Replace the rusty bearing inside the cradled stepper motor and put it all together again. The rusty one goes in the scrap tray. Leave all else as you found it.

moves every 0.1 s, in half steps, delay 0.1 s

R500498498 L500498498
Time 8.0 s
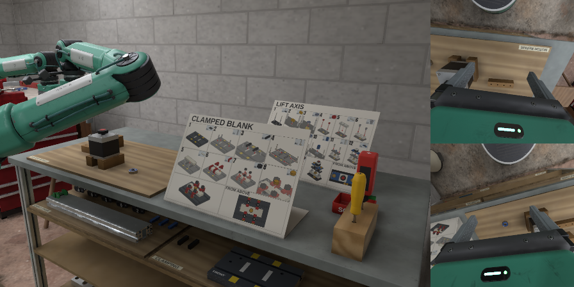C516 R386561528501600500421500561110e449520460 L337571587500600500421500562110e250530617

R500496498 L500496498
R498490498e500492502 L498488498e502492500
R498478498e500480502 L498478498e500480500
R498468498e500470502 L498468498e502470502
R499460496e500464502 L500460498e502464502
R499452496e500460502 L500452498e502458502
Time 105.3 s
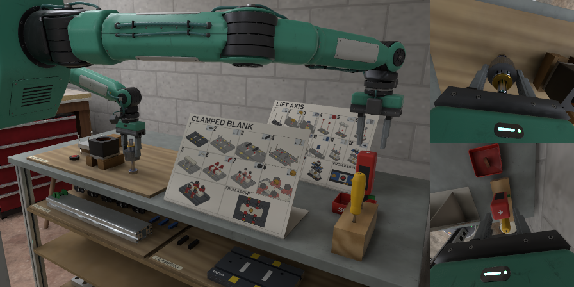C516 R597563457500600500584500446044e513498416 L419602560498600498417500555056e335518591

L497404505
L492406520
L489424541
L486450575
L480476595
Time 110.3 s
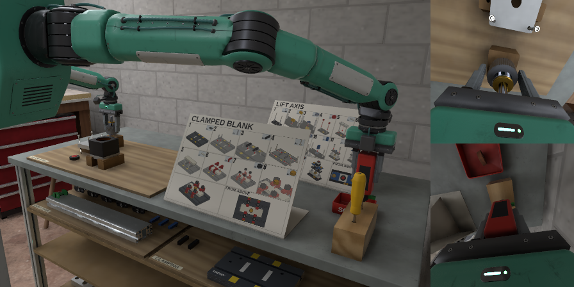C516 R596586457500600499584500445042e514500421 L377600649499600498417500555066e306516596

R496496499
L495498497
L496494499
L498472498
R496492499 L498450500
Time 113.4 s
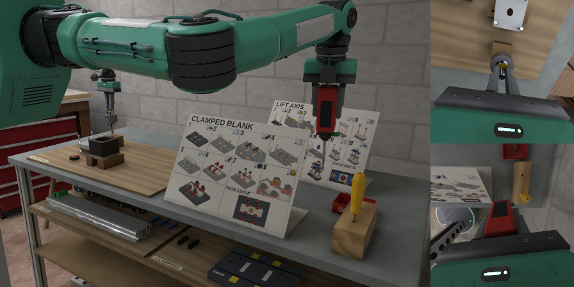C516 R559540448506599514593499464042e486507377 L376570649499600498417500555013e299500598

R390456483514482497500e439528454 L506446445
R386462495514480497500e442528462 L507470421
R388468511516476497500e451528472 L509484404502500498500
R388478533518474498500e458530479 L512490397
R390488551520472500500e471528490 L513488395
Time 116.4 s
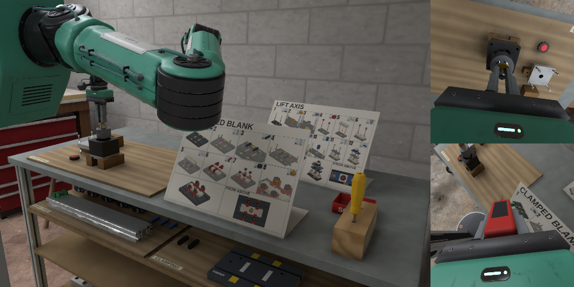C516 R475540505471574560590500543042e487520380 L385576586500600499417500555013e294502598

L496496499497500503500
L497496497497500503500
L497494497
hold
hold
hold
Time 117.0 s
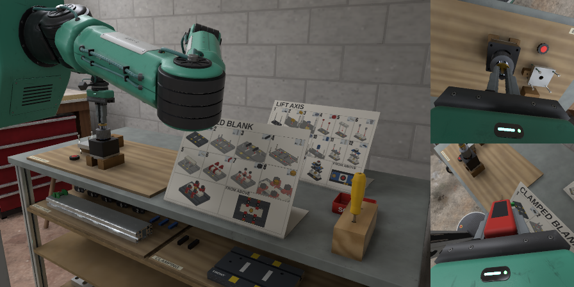C516 R475540505471574560590500543042e487520380 L385577586498600497417500555013e295503598

hold
R478500519506494501500 L498508498
R457504544511486504500 L497524497
R437508567512480508500e564468559 L495540497
R428510580514476509500 L496542499e506522499
R421512585517474511500e583426598 L496538499e512518497
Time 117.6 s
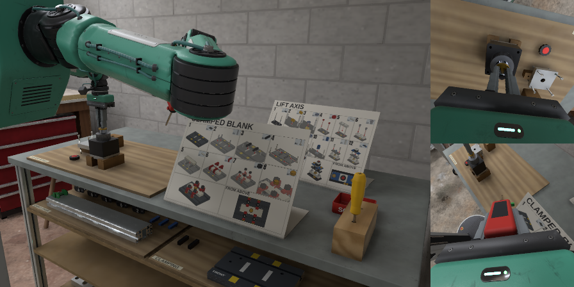C516 R466542516462569562585500552042e498513392 L385584586498600498417500555013e296507597

R421512585517474511500e581412617 L498526498e512510499
R420512581515476513500 L498514498
R420510581515476513500 L495506497500506500500
R421512585515474513500 L495506497500544498500
R421514587513474513500 L496506499498572498500
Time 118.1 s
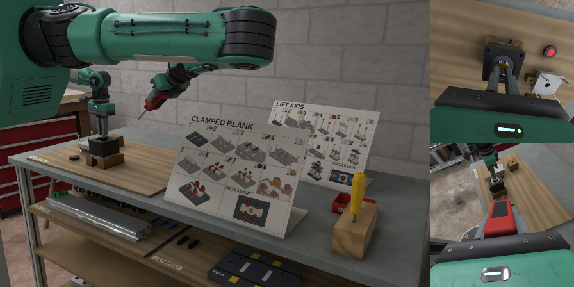C516 R445547538441556559571500571042e516495427 L385589586498600498419500559013e297508597

R423518585513476513500 L498506498498518500500
R429524577511478514500 L498504498500448500500
R449534554508484510500 L496506499500444500500
R468540532506490507500 L496502499500474500500
R484528512
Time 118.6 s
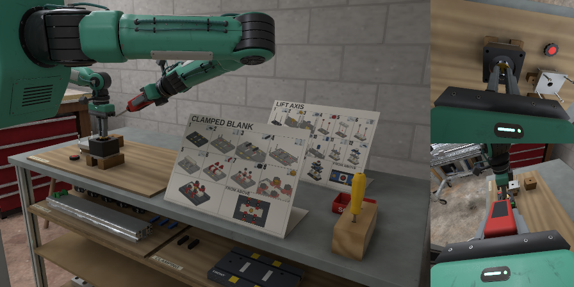C516 R428556558425543550555500583042e518502456 L385590586498600496417501555013e296510597

hold
hold
hold
R496512499 L496494499
R494530499 L496490499
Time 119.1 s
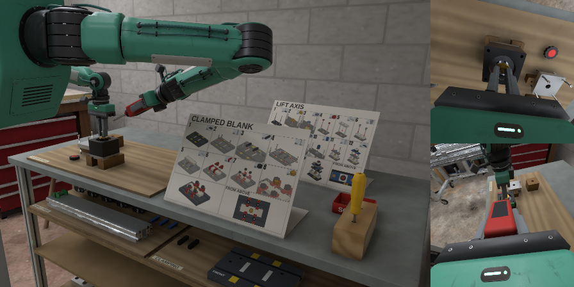C516 R428558558424543550555500584042e518504457 L385590586499600497416500555013e296510597

R494536499 L498490500
R496530499 L498492502
R498516498 L496492501
L494492499
hold
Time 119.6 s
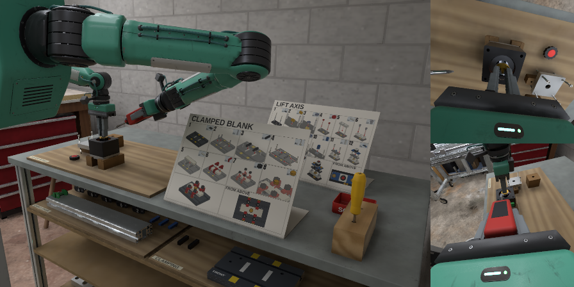C516 R427565558424543549555500584042e517508458 L385590586498600496416501555013e296510597

L493492497
L493494495
L495494495
L497494495
L499494496
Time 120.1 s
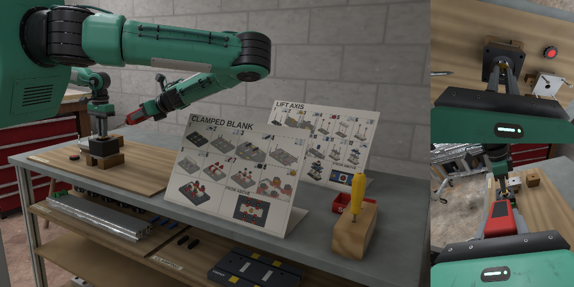C516 R427565558424543549555500584042e517508458 L385590586499600498416500555013e296510597

R497496497 L500494498
L500494500
hold
L498494500
L496496501
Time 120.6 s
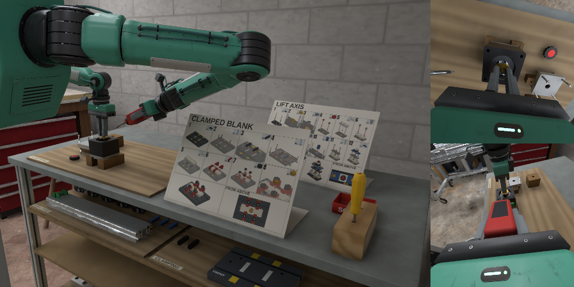C516 R427565558424543549555500584042e517508458 L385590586498600497416500555013e297510597

L496498499502508500500
L495498497500544498500
L495498497500570498500
L498498498500516500500e506496501
L498498498500448502500
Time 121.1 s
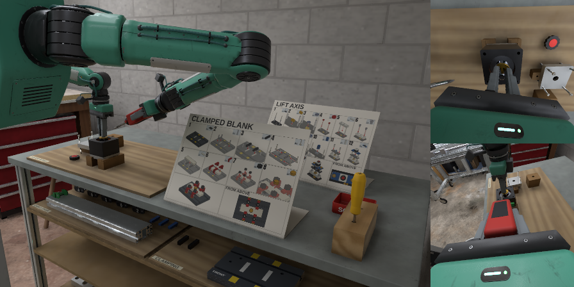C516 R427565558424543549555500584042e517508458 L385590586498600498436501577013e297509597

L498500498500444502500
hold
L496500499500496500500
hold
hold
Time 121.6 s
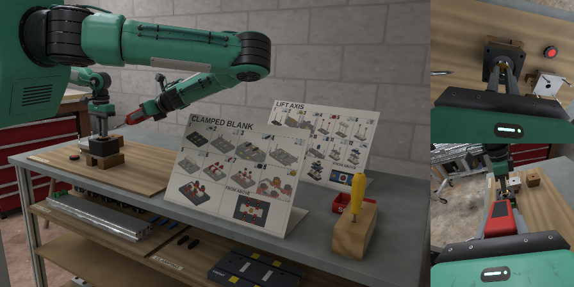C516 R427565558424543549555500584042e517508458 L385590586499600497417500555013e296510597

L496494499
L496490499
L498490500
L500492502
L500492500
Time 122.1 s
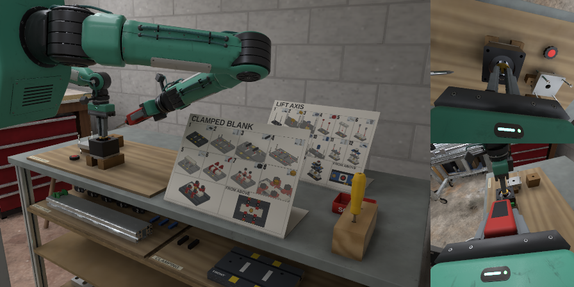C516 R427565558424543549555500584042e517508458 L385590586498600496417501555013e296510597

L501492496
L499492494
L496494493502500500500
L493494495
hold
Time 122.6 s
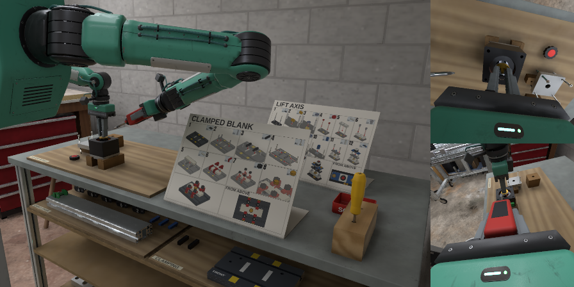C516 R427565558424543549555500584042e517508458 L385590586499600498417500555013e296509597

L492494500
L492494502
L495494503
L497494503
L498494502
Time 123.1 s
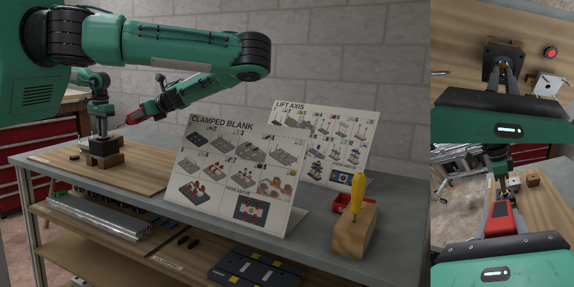C516 R427565558424543549555500584042e517508458 L385590586499600497417501555013e296510597

L500494502
L498496500
L496498499502506500500
L495498497500544498500
L496498499500570498500
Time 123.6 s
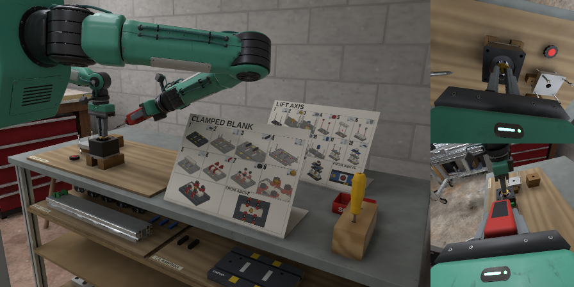C516 R427565558424543549555500584042e517508458 L385590586498600497424501565013e296509597

L498498498500518500500
L498498498500448502500e508502500
L498500498500442502500
hold
hold
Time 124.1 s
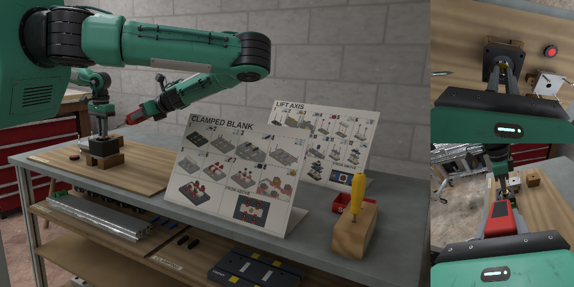C516 R427565558424543549555500584042e517508458 L385590586498600497417500555013e296509597

hold
L496482499
L496462499
L498442498
L497438497
L499442496
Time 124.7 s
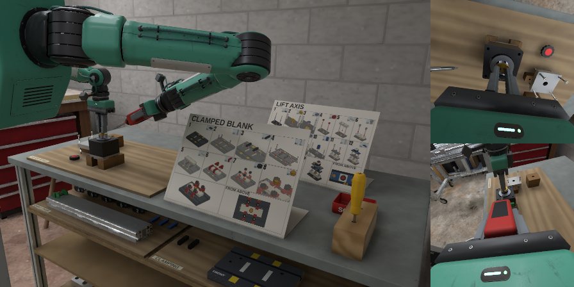C516 R427565558424543549555500584042e517508458 L385582586498600497417500555013e295505598

L500452498
L500470498
L498484500
hold
hold
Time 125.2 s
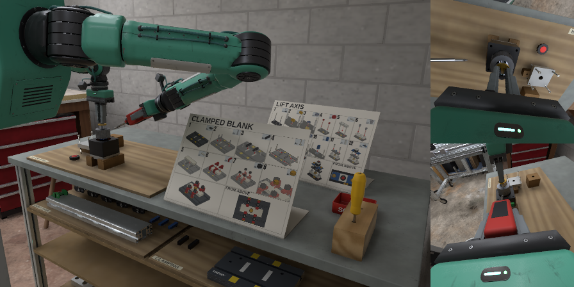C516 R427565558424543549555500584042e517508458 L385576586498600497417500555013e295502598

hold
hold
L499492496
hold
hold
L497492497
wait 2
L498510498
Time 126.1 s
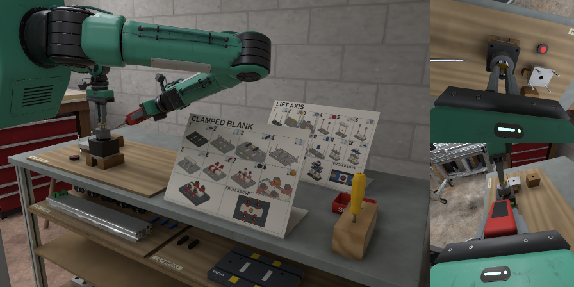C516 R427565558424543549555500584042e517508458 L385576586498600497417500555013e295502598

L498526498
L496540499
L496542499
L496538499
L497526497
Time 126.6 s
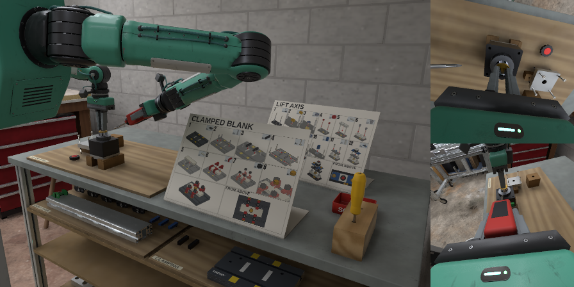C516 R427565558424543549555500584042e517508458 L385586586498600497417500555013e296508597

L498514498
L498506498500506500500
L498506498500544498500e508496500
L498506498500570498500
L496502499500516498500
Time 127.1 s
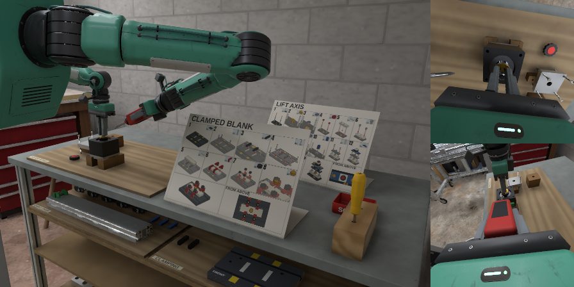C516 R427565558424543549555500584042e517508458 L385590586498600498434500575013e297508597

L497498497500448500500
L497498497500444502500
L498500498500474502500
L496500499
hold
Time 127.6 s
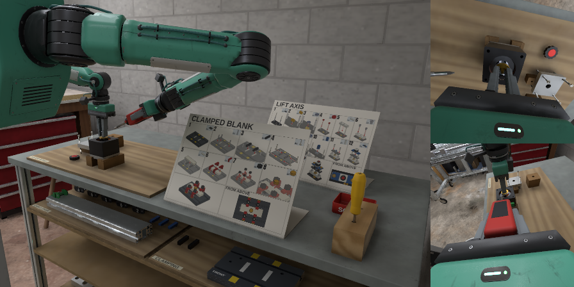C516 R427565558424543549555500584042e517508458 L385590586498600497416500555013e296509597

hold
L496494499
L496490499
L498490500
L498492502
hold
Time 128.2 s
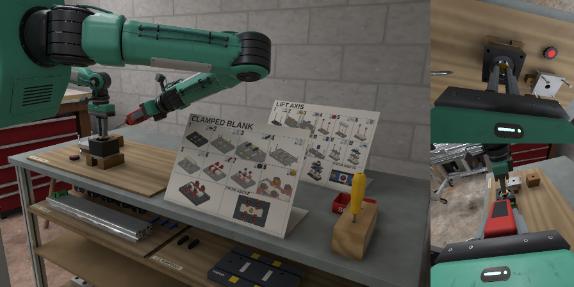C516 R427565558424543549555500584042e517508458 L385590586498600497416500555013e296509597

L494492499
hold
L493494497
L495494495
hold
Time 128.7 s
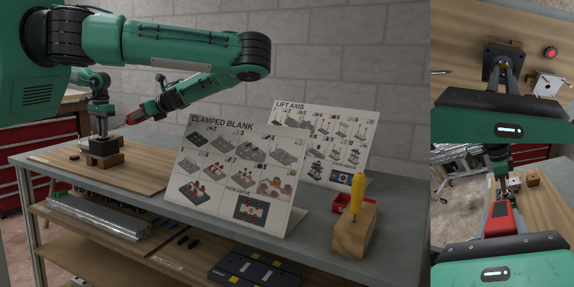C516 R427565558424543549555500584042e517508458 L385590586499600497416500555013e296509597

L497494495
L499494496
hold
L500494498
L500494500
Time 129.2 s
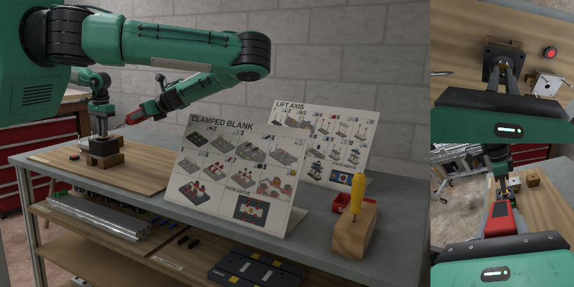C516 R427565558424543549555500584042e517508458 L385590586498600498416500555013e297509597

L498494502
L498496500
L495498497502508500500
L495498497500546498500
L496498499498570498500
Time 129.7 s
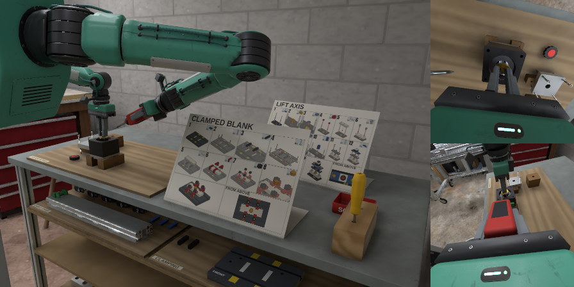C516 R427565558424543549555500584042e517508458 L385590586498600498419500559013e297509597

L498498498500516500500
L497498497502446502500e502506500
L498500498500444500500
L496500499500476500500
hold
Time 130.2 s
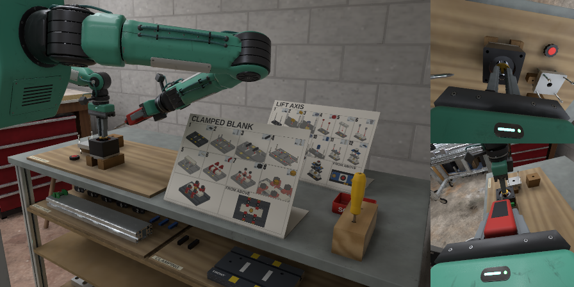C516 R427565558424543549555500584042e517508458 L385590586498600497417500556013e296510597

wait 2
L496494499
L498490498
L498490500
L500492502
L502492500
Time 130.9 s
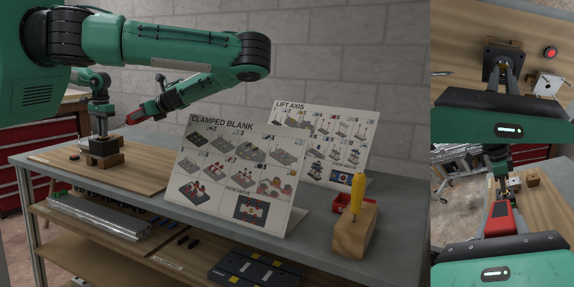C516 R427565558424543549555500584042e517508458 L385590586498600497417500555013e296510597

L501494496
L499494494
L496494493
L495494495
L493494495
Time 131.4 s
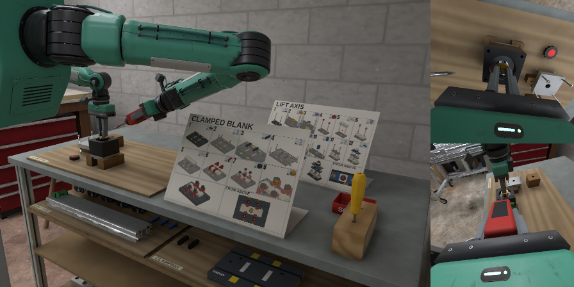C516 R427565558424543549555500584042e517508458 L385590586498600498417499555013e297510597

L491494498
L492494502
L495494503
L497494503
L498494502
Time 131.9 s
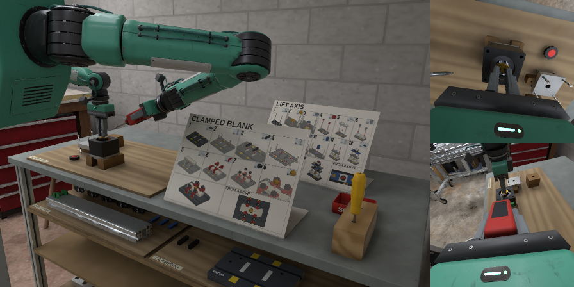C516 R427565558424543549555500584042e517508458 L385590586499600497417501555013e296510597

L500494502
L500496500
L497498497502506500500
L495498497500544498500e506494501
L495498497500570498500
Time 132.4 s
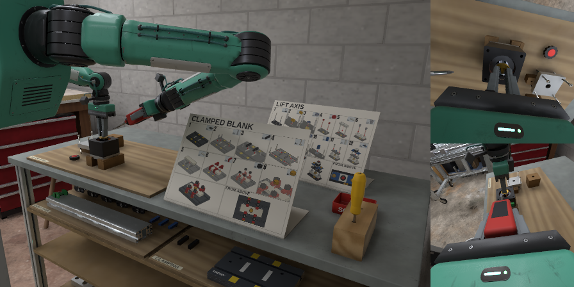C516 R427565558424543549555500584042e517508458 L385590586498600498420500560013e297509597

L498498498500516500500
L498498498500448502500
L498500498500442502500
hold
hold
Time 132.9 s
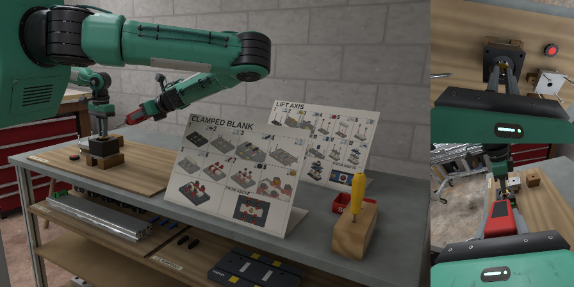C516 R427565558424543549555500584042e517508458 L385590586498600497417500555013e296510597

hold
L496482499
L496462499500500500500
L498444498
L500436498e497466503
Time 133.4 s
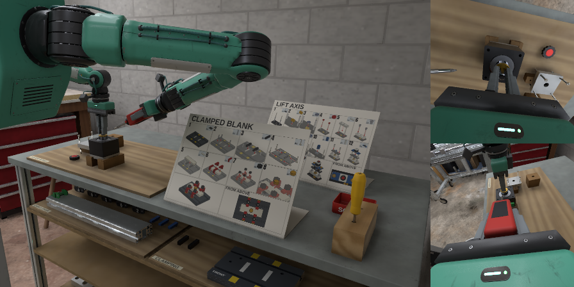C516 R427565559424543549555500584042e517508458 L385584586498600497417500555013e296507597

L500440498e498468502
L498452498e496476501
L498470498e498488500
Le504492501
Re499508504
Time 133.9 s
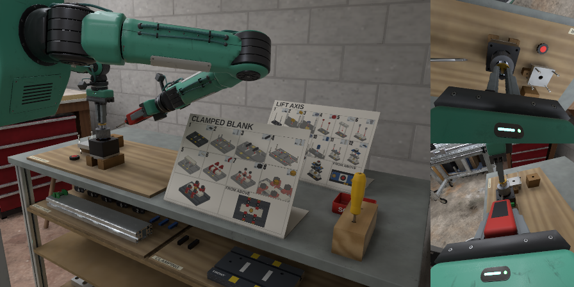C516 R427566558424543549555500584042e517509458 L385577586498600497417500555013e295502598

hold
hold
hold
hold
L498508498
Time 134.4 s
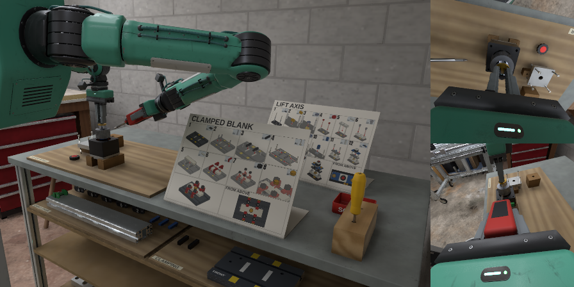C516 R427565558424543549555500584042e517508458 L385576586498600497417500555013e295501598

L497526497
L497542497
L498542498
L498540498
L497528497
